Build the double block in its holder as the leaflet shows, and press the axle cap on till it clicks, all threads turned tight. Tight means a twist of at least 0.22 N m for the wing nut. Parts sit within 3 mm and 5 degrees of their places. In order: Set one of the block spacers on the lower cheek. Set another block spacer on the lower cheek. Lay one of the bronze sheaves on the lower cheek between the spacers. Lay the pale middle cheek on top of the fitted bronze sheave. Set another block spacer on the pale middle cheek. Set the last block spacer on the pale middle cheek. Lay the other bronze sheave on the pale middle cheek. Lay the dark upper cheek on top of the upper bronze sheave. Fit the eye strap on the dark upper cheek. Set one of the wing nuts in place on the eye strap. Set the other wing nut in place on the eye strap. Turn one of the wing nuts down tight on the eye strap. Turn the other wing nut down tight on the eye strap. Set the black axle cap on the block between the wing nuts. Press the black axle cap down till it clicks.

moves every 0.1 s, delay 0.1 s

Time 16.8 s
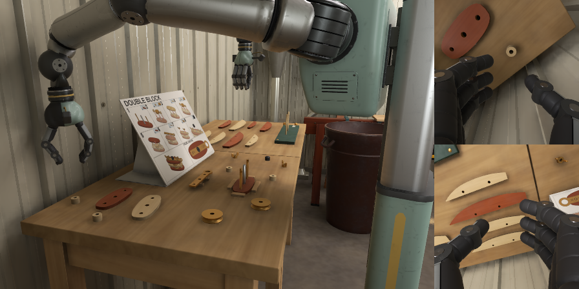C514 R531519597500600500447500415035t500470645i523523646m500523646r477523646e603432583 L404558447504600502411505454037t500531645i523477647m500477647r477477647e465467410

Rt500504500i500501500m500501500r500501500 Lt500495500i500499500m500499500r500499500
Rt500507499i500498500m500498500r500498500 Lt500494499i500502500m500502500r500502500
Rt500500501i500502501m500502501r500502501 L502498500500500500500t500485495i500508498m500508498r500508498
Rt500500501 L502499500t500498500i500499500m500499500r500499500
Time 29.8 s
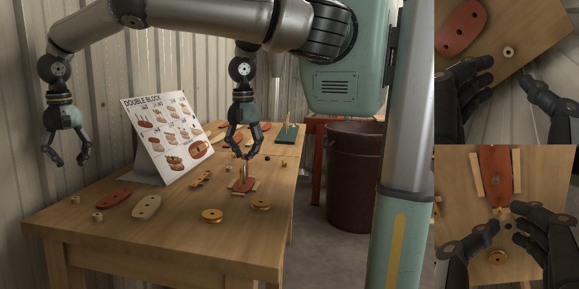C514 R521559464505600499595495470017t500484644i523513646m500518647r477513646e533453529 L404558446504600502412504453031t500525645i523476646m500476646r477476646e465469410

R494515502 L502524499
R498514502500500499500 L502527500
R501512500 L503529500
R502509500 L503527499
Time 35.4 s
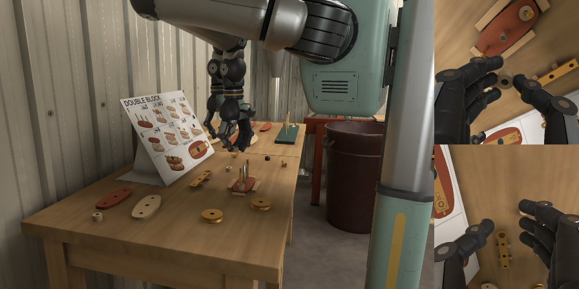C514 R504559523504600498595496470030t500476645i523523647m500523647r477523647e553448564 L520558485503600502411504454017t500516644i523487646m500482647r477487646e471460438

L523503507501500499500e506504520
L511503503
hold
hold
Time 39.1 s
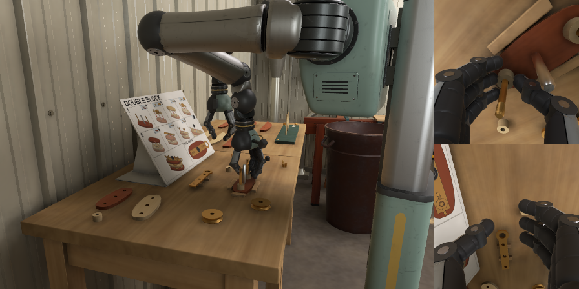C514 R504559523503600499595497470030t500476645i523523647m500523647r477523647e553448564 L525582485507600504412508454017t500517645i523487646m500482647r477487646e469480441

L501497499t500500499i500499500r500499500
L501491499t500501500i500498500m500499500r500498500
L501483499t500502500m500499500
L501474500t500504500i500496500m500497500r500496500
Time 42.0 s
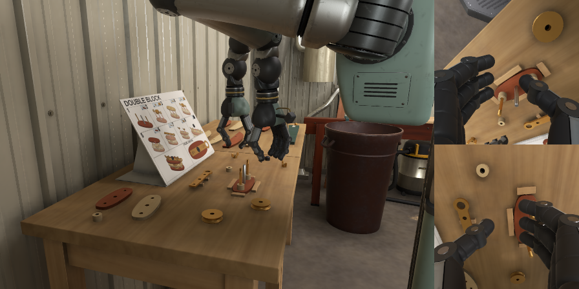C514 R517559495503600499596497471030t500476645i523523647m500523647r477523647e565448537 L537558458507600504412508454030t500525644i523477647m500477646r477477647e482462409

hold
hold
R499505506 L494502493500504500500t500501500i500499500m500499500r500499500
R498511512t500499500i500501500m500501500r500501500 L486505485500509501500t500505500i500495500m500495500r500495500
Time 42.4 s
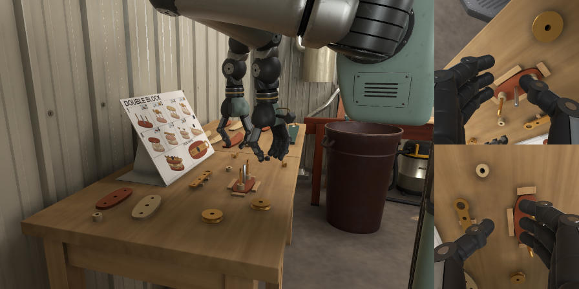C514 R516560497503600499596497471030t500476645i523523647m500523647r477523647e565449537 L536559457507600504411508456030t500525645i523477647m500477646r477477647e481462407

R495518519 L475510476500515501500t500508500i500492500m500492500r500492500
R492524526500500500500 L467513469499519501500t500511500i500490500m500490500r500490500
R492529527500500499500 L462515464499522502500t500512500i500489500m500489500r500489500
R493528525 L460516462500524502500i500491500m500491500r500491500e497507447
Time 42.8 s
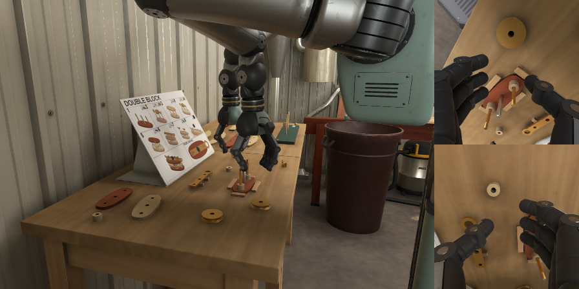C514 R513569505504600499596496471031t500475645i523524647m500524647r477524647e564453539 L525563447507600502403507477047t500533645i523468647m500468646r477468647e478465395

R496522517e498523507 L460516462500525502500
R499516509e499522507 L460515461500525502500
R501509503 L463516464499523502500m500499500
L467517469499520502500
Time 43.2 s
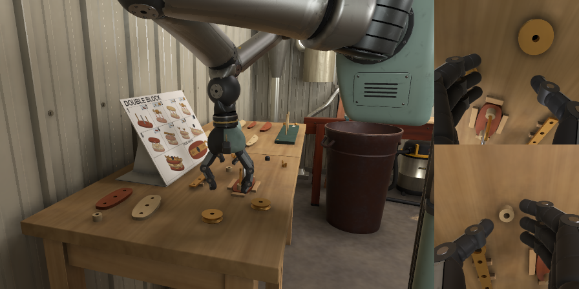C514 R512578512504600499596495471032t500475645i523524647m500524647r477524647e563463542 L505572428505600499402505518061t500540645i523461647m500461646r477461647e479470366

L478516479500514502500
L488514488500508501500
L496508495500504501500
hold
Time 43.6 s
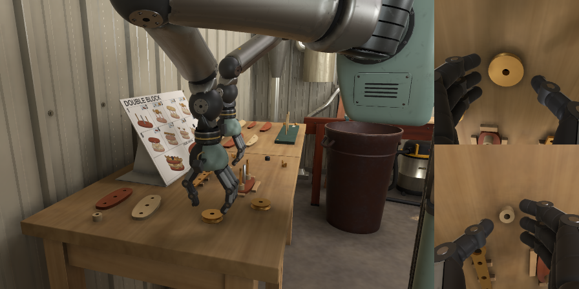C514 R511578512504600499596496471032t500475645i523524647m500524647r477524647e563463542 L498578421504600499405504532061t500540645i523461647m500461646r477461647e481473358

hold
hold
hold
hold
L501499501
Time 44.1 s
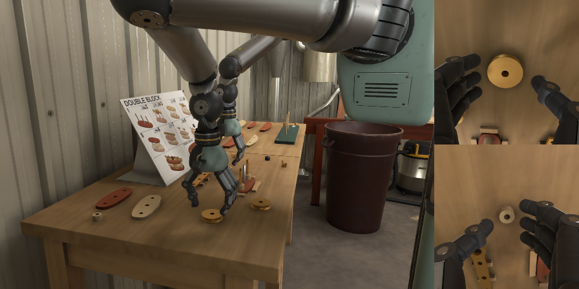C514 R511578512504600499596496471032t500475645i523524647m500524647r477524647e563463542 L498578422503600499405503532061t500540645i523461647m500461646r477461647e481473358

hold
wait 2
L503505502
L505510503
L504512502499500500500
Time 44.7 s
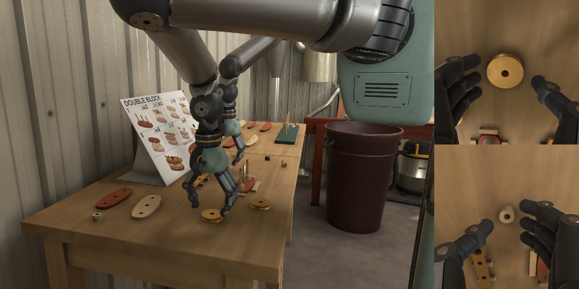C514 R512578512504600499596496471032t500475645i523524647m500524647r477524647e563463542 L498580422504600499405504532061t500540645i523461647m500461646r477461647e480475360

L502512500
L501507500
hold
L501499500
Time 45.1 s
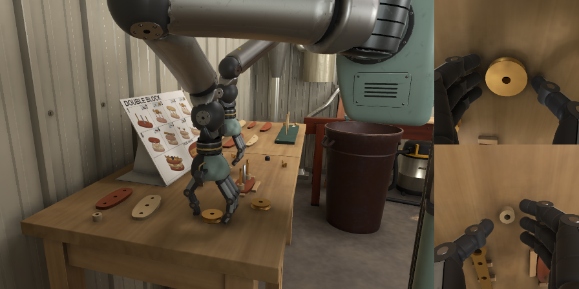C514 R512578512504600499596496471032t500475645i523524647m500524647r477524647e563463542 L499584422503600498405504532061t500540645i523461647m500461646r477461647e479477362

hold
Lt500498500i500502500m500502500r500502500
L501500500t500495500i500505500m500505500r500505500
Lt500491500i500509500m500509500r500509500
L502500500t500489500i500511500m500511500r500511500
Lt500488500i500511500m500511500r500511500
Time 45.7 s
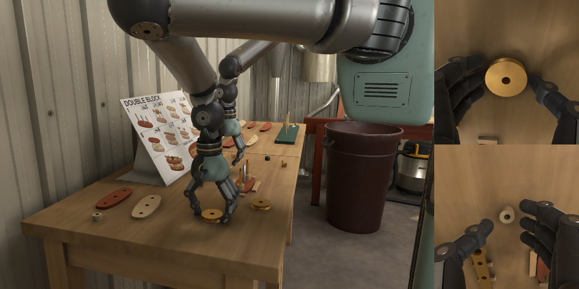C514 R511578512504600499596496471032t500475645i523524647m500524647r477524647e563463542 L498584422503600498405504532050t500535645i523467647m500467647r477467647e479477362

Lt500499500i500500499m500501500r500500499
Lt500495499i500499499m500503499r500499499
L501500500t500490497i500501499m500507498r500501499
Lt500489497
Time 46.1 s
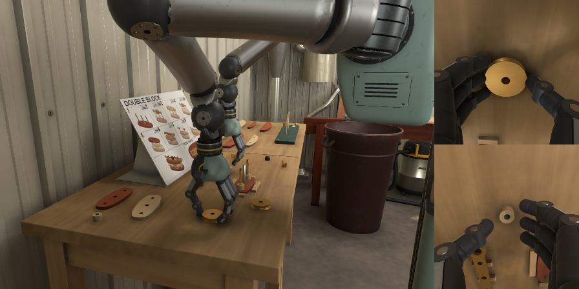C514 R512578512504600499596496471032t500475645i523524647m500524647r477524647e563463542 L499584422503600498405504532047t500532645i523472646m500467647r477472646e479477362

Lt500487497i500506499m500511498r500506499
Lm500513498
hold
Lm500514497
L501497500m500514498
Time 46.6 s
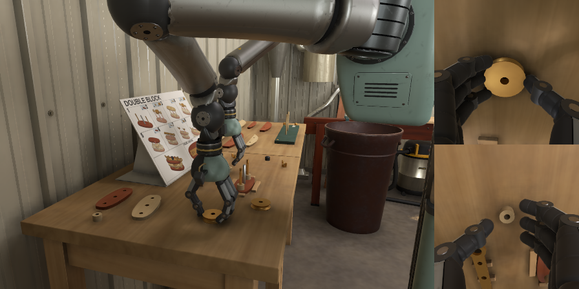C514 R512578512504600499596496471032t500475645i523524647m500524647r477524647e563463542 L499584422504600498405504532045t500530644i523475646m500467647r477475646e479477362

L502490502
L504481507e499488505
L510473519e496482517
L515469532500499500500e495481533
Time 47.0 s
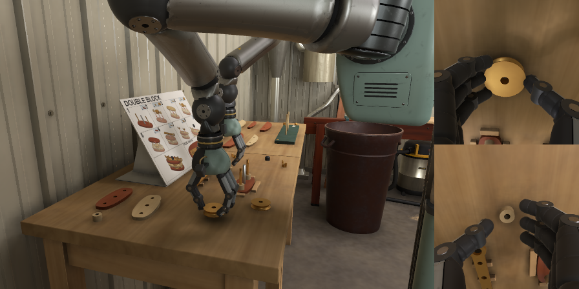C514 R511578511504600499596496471032t500475645i523524647m500524647r477524647e563463542 L500577426503600499405504532045t500530645i523475646m500467647r477475646e479472365

L520472542e495483547
L522476549500500500500e497485555
L523478550e500486554
L523478550e504488554
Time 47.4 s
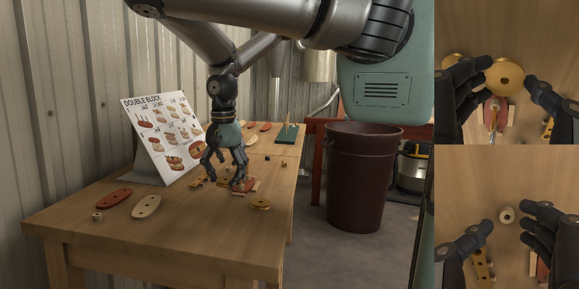C514 R511578512504600499596496471032t500475645i523524647m500524647r477524647e563463542 L509567446503600499405504531045t500530645i523475646m500467647r477475646e478465387

L523479550e509483554
L523480549e515476552
L522481546e517480546
L520483542e516489540
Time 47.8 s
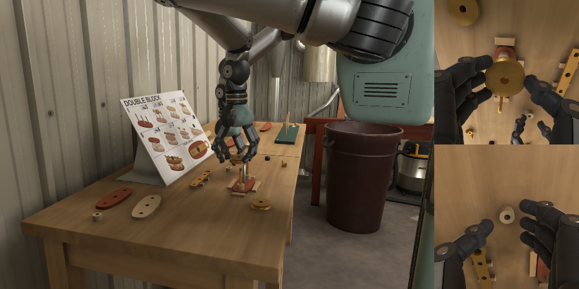C514 R512578512504600499596496471032t500475645i523524647m500524647r477524647e563463542 L518558468503600498405503531045t500530645i523475646m500467647r477475646e484457410

L514491531e511497529
L509498519e507501518
L504501508
L502500501501500500500
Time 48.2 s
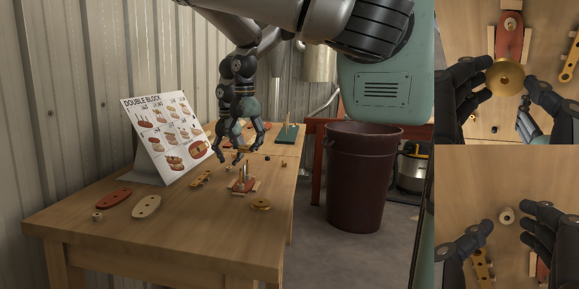C514 R512578512504600499596496471032t500475645i523524647m500524647r477524647e563463542 L523556478503600498405504531045t500530645i523475646m500467647r477475646e488456419

hold
hold
hold
L500499500
L499502498
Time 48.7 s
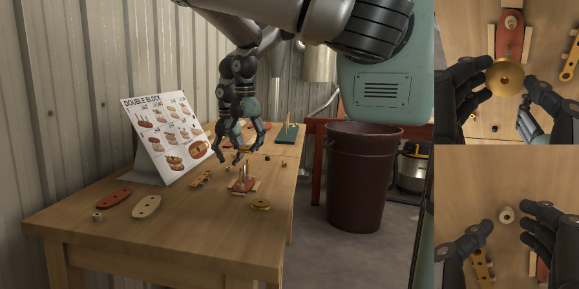C514 R512578512504600499596496471032t500475645i523524647m500524647r477524647e563463542 L523556478503600499405503531045t500530645i523475646m500467647r477475646e488456419

L498509495
L498514494
L498515494
L498514495
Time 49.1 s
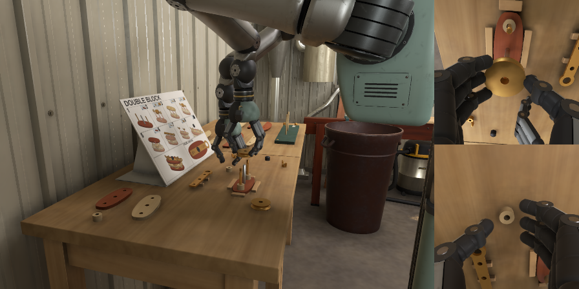C514 R512578512504600499596496471032t500475645i523524647m500524647r477524647e563463542 L522561476503600499405503531045t500530645i523475646m500467647r477475646e486460418

L500512497499500500500
L501509499
L501507500
L501505499
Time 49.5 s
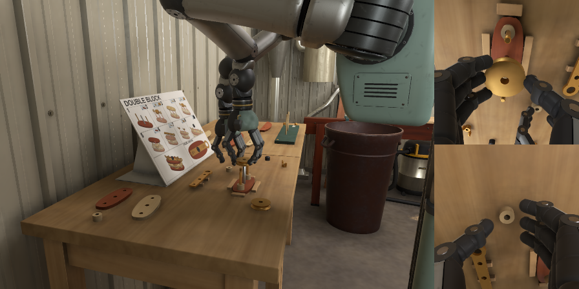C514 R512578512504600499596496471032t500475645i523524647m500524647r477524647e563463542 L521567475503600498405504531045t500530645i523475646m500467647r477475646e486463419

hold
hold
hold
hold
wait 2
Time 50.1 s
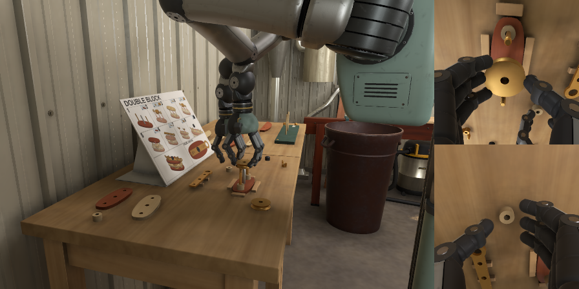C514 R512578512504600499596496471032t500475645i523524647m500524647r477524647e563463542 L521568475503600498405504531045t500530645i523475646m500467647r477475646e486463419

L500499499
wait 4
L501507499
L501516499
L501523499
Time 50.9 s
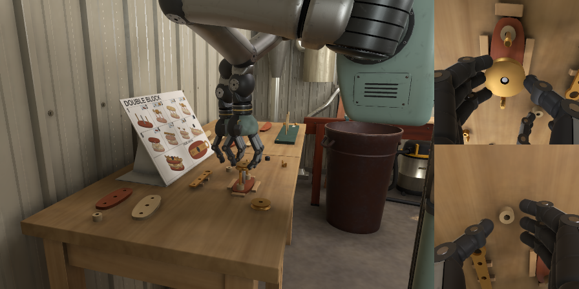C514 R512578512504600499596496471032t500475645i523524647m500524647r477524647e563463542 L521572475503600498405504531045t500530645i523475646m500467647r477475646e485466420

L501526499
L501522499e500513505
L501514500
L501507499
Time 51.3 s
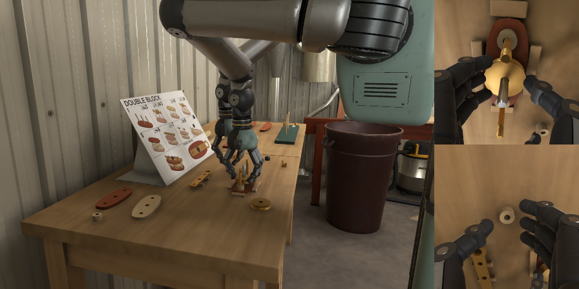C514 R512578512504600499596496471032t500475645i523524647m500524647r477524647e563463542 L521581475503600498405504531045t500530645i523475646m500467647r477475646e486472422

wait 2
L501500499t500491498i500502500m500511498r500502500
Lt500497499i500501500m500504499r500501500
Lt500501500i500499500m500499500r500499500
L501497499
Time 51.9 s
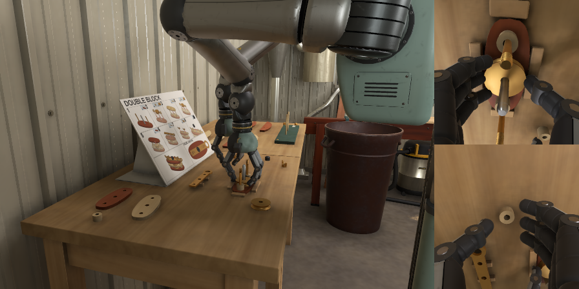C514 R512578512504600499596496471032t500475645i523524647m500524647r477524647e563463542 L521582475503600498405504531047t500531645i523475646m500466647r477475646e485472422

L501489499i500499500m500499500r500499500
L501479500t500501500i500498500m500499500r500498500
L501468499t500503500i500495500m500497500r500495500
L500461499t500507500i500490500m500494499r500491500
